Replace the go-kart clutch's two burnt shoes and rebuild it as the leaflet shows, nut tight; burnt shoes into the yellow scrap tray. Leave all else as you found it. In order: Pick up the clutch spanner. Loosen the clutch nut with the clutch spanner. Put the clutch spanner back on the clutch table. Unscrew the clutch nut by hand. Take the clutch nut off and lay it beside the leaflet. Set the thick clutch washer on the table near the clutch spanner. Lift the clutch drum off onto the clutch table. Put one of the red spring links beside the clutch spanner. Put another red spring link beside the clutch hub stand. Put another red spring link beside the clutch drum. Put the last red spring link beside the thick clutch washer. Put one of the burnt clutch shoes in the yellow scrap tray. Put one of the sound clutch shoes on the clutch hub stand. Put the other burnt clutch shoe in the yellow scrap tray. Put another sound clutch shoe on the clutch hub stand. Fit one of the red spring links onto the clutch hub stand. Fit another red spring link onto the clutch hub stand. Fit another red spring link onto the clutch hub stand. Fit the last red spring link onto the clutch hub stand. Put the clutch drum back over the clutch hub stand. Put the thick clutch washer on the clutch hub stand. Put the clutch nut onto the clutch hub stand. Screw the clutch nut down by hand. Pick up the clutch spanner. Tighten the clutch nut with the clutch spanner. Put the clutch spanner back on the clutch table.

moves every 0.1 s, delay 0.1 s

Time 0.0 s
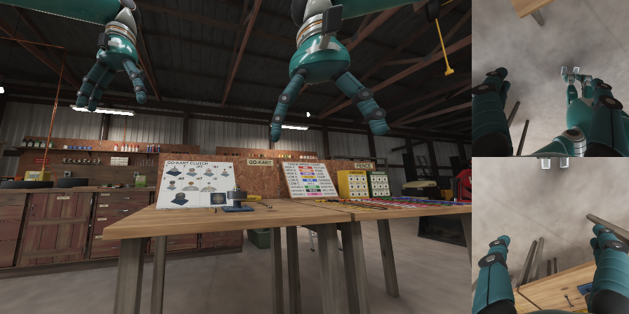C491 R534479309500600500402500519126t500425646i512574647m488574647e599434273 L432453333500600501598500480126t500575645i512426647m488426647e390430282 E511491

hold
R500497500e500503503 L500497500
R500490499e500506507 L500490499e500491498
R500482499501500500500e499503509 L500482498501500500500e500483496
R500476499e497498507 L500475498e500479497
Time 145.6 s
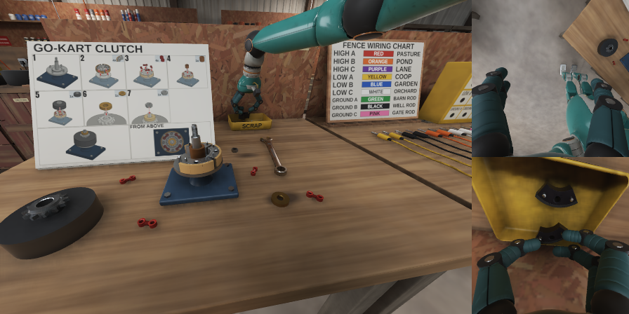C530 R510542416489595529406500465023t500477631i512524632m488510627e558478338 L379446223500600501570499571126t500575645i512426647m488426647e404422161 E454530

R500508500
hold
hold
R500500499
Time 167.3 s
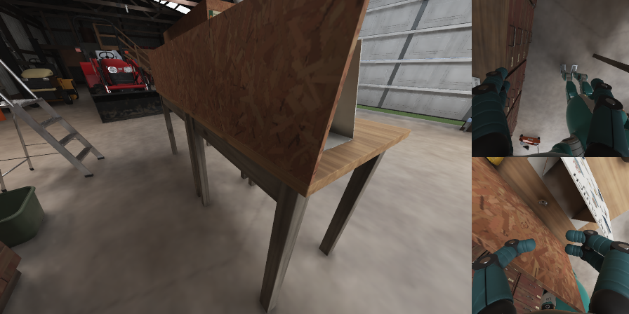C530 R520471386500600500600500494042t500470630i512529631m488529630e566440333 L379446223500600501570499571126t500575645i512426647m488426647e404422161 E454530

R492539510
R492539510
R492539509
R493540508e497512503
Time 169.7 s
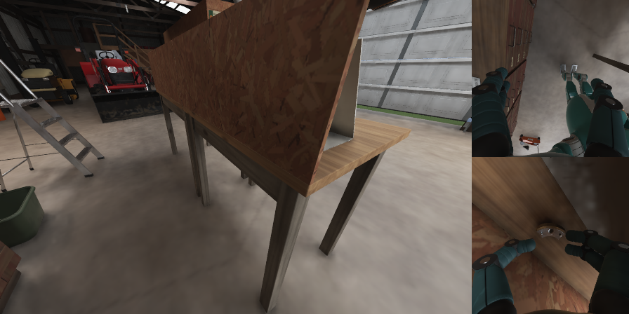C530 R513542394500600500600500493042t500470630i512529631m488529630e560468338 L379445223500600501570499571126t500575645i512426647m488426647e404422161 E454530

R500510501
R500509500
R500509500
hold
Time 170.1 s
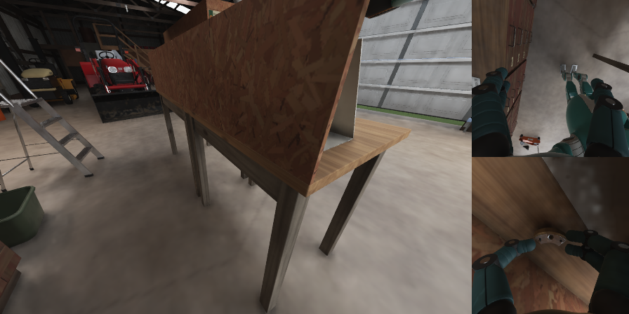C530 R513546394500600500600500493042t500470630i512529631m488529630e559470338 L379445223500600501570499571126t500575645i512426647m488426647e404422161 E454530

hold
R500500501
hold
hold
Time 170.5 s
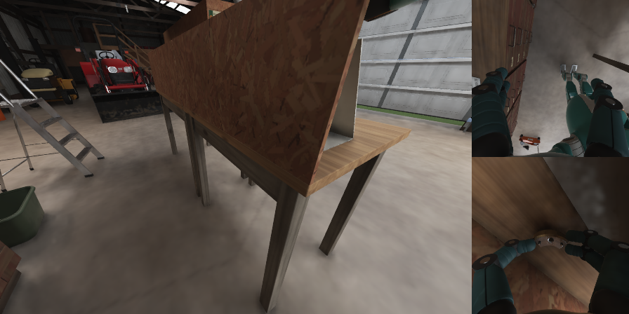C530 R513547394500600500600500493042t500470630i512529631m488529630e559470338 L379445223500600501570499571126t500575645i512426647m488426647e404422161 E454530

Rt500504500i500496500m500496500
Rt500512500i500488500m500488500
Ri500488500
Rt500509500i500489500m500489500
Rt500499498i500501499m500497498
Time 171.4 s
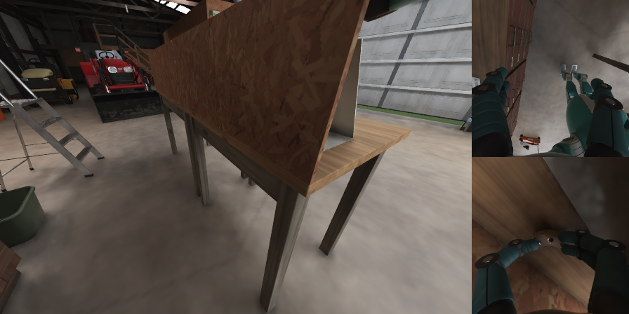C530 R513547394500600500600500493028t500475629i512517628m488524631e559470338 L379445223500600501570499571126t500575645i512426647m488426647e404422161 E454530

hold
Rm500488496
hold
R500499500500499501500
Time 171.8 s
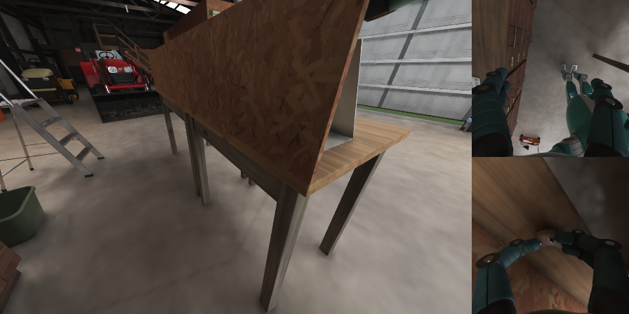C530 R512547394500600500600500493025t500476630i512513628m488524631e559470339 L379445223500600501570499571126t500575645i512426647m488426647e404422161 E454530

R500497500
R500493500t500510496i500498500m500486495
R500489500
R500483500
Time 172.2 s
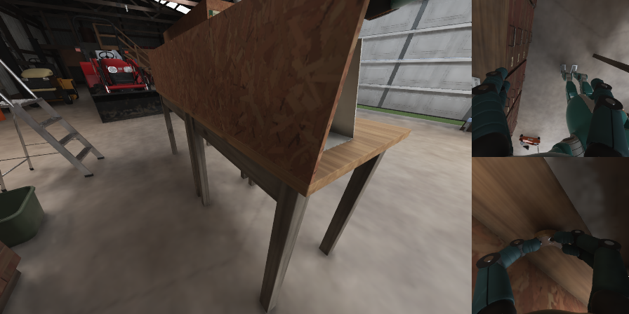C530 R512545394499600500600501493024t500477630i512512628m488525632e560469338 L379445223500600501570499571126t500575645i512426647m488426647e404422161 E454530

R500476500m500484494
R501468500
R501461501
R501457500e502479498
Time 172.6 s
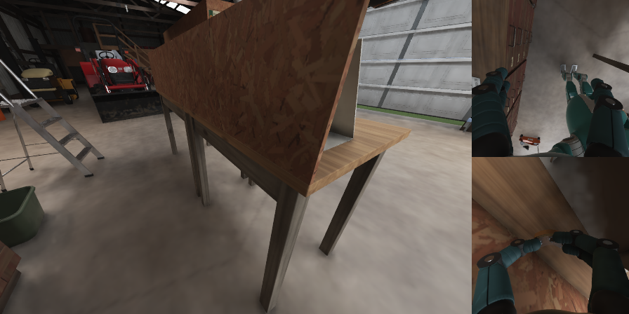C530 R513533394499600500600501493023t500478630i512511628m488525633e562463338 L379445223500600501570499571126t500575645i512426647m488426647e404422161 E454530

R501457499e502479498
R502458498e503481498
R502460496m500484492
R502456496
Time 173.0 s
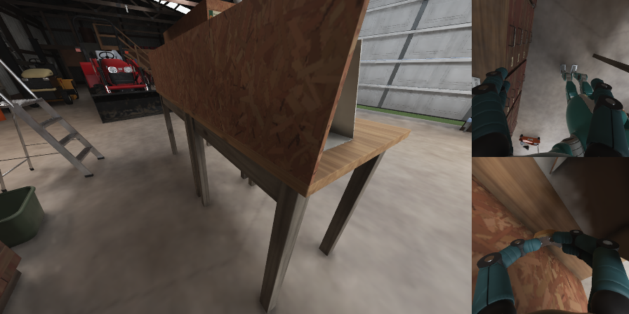C530 R513515394499600500600501494023t500478630i512511628m488525633e564454337 L379446223500600501570499571126t500575645i512426647m488426647e404422161 E454530

R503457495
R505458494
R505459493
R506459493
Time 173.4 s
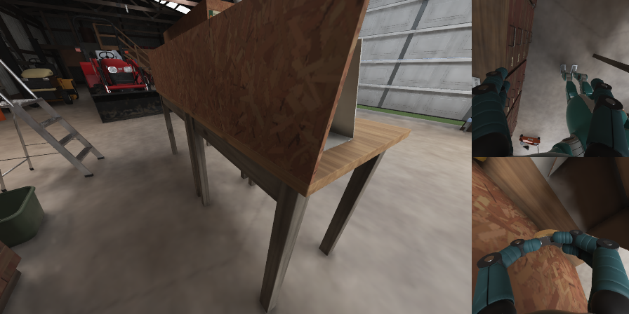C530 R515496391499600500600501494023t500478630i512511628m488525633e565448336 L379445223500600501570499571126t500575645i512426647m488426647e404422161 E454530

R507459492
R507459491e501482495
R507460490
R508459490
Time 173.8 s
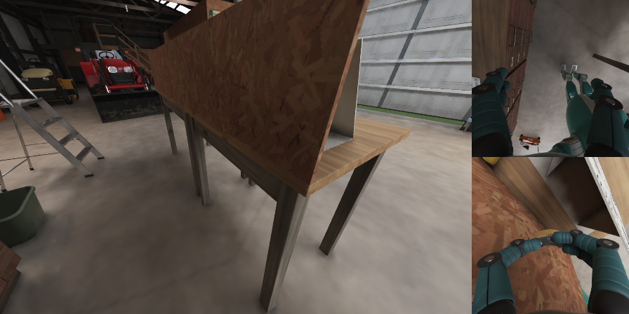C530 R518478387499600500600501494023t500478630i512511628m488525633e567441333 L379445223500600501570499571126t500575645i512426647m488426647e405422161 E454530

R508461491
R506467493
R504476495
R502487497
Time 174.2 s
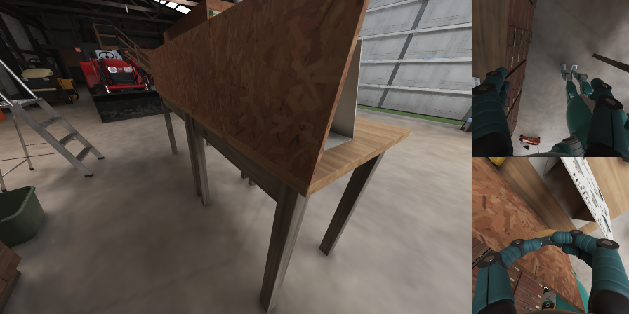C530 R521463384499600500600501494023t500478630i512511628m488525633e565436332 L379446223500600501570499571126t500575645i512426647m488426647e404422161 E454530

hold
Rt500508497m500483491
hold
hold
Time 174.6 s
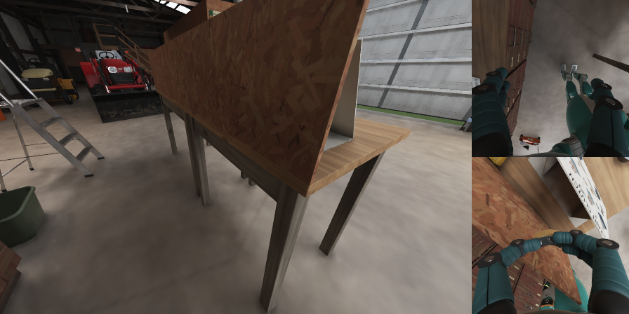C530 R522461383499600500600501494023t500477631i512511628m488524633e565435332 L379446223500600501570500571126t500575645i512426647m488426647e404422161 E454530

B499499501
Rt500510495m500485493 B498498502
B496497503
B495495504
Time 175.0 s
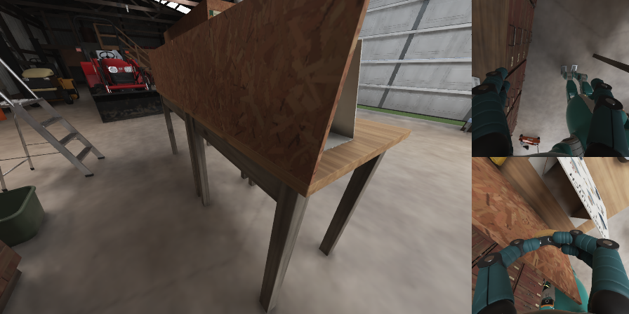C530 R522461383500600500600500494024t500476632i512511628m488524632e565435332 L379446223500600501570499571126t500575645i512426647m488426647e405422161 E454530

B493493505
B491492506
B490491507
B489489508
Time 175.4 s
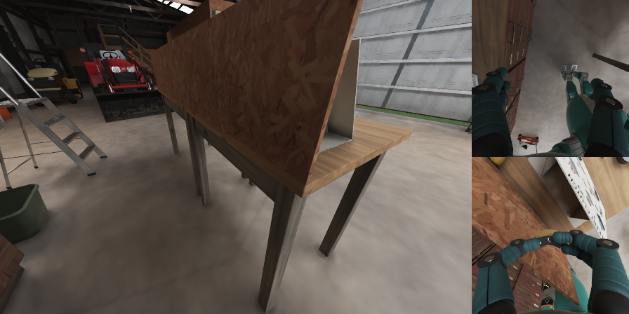C530 R522461383500600500600500494024t500476632i512511628m488524632e566435332 L379446223500600501570499571126t500575645i512426647m488426647e405422161 E454530

B487487510
B486486511
B485485512
B483483513
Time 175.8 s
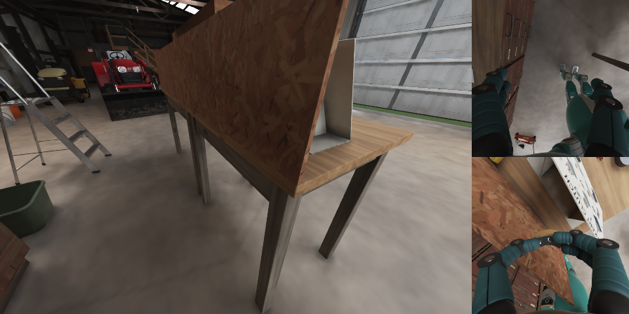C530 R522461383500600500600500494024t500476632i512511628m488524632e566435332 L379446223500600501570499571126t500575645i512426647m488426647e406422161 E454530

B481482514
B480481515
B479479516
B478478517
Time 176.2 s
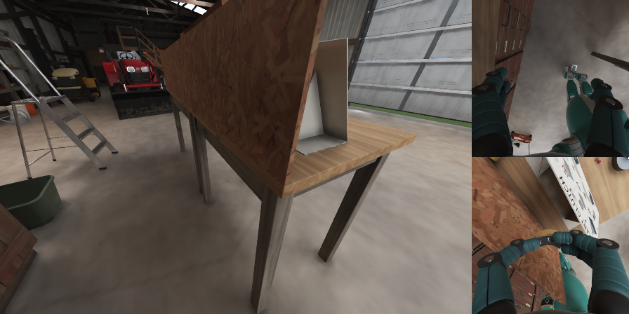C530 R522461383500600500600500494024t500476632i512511628m488524632e566435332 L379446223500600501570499571126t500575645i512426647m488426647e407422161 E454530

B476477518
B475476519
B474474520
B473473521
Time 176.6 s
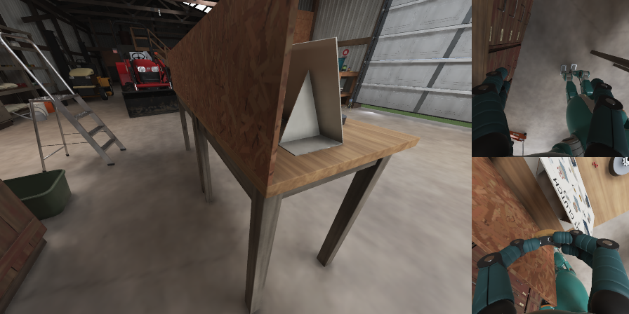C530 R522461383500600500600500494024t500476632i512511628m488524632e566435332 L379446223500600501570499571126t500575645i512426647m488426647e407422160 E454530

B472472521
B471471522
B470470523
B468468525
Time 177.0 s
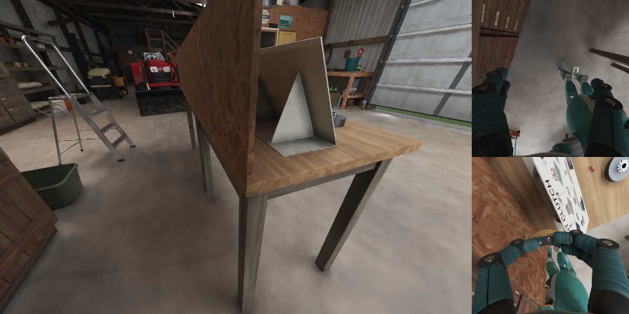C530 R522461383500600500600500494024t500476632i512511628m488524632e566435332 L379446223500600501570499571126t500575645i512426647m488426647e407422160 E454530

B467467525
B467467525
B466466526
B465465528
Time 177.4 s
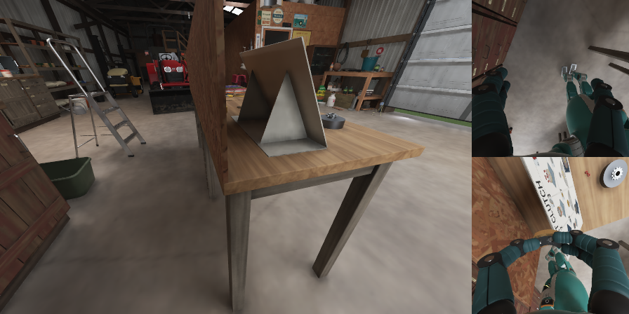C530 R522461383500600500600500494024t500476632i512511628m488524632e567435332 L379446223500600501570499571126t500575645i512426647m488426647e408422160 E454530

B465464528
B463463528
B463463528
B462462529
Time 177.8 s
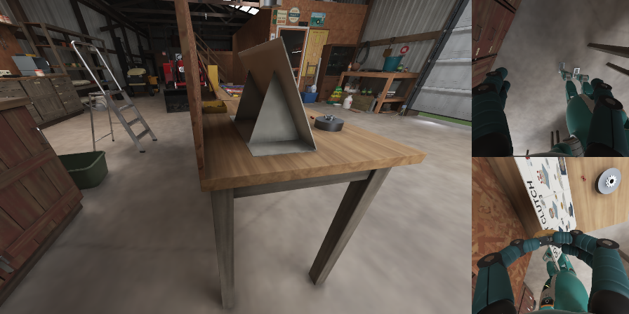C530 R522461383500600500600500494024t500476632i512511628m488524632e567435332 L379446223500600501570499571126t500575645i512426647m488426647e408422160 E454530

B462461530
B461461530
B460460530
B460460531
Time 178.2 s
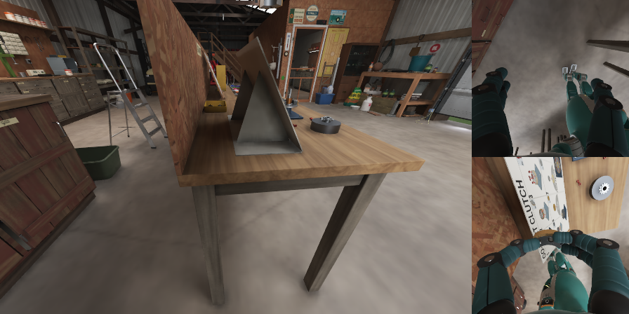C530 R522461383500600500600500494024t500476632i512511628m488524632e567435332 L379446223500600501570499571126t500575645i512426647m488426647e408422160 E454530

B460460531
B460459531
B459458532
B459458532
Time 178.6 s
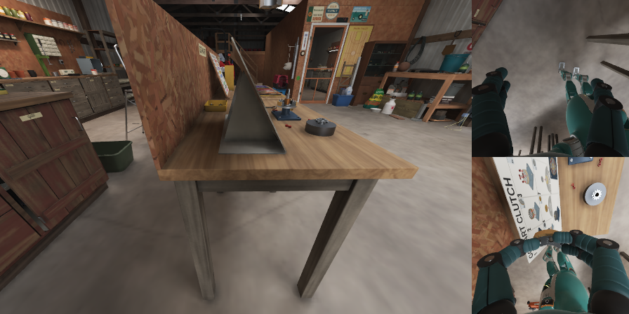C530 R521461383500600500600500494024t500476632i512511628m488524632e567435333 L379446223500600501570499571126t500575645i512426647m488426647e408422160 E454530

B458458532
R501499500 B458458532
B459458532
B459458532
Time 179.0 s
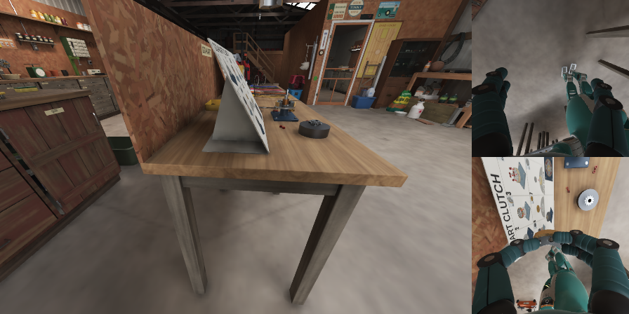C530 R522461383500600500600500494024t500476632i512511628m488524632e567435333 L379446223500600501570499571126t500575645i512426647m488426647e408422160 E454530

B459458532
B458458532
B458458533
B459458532
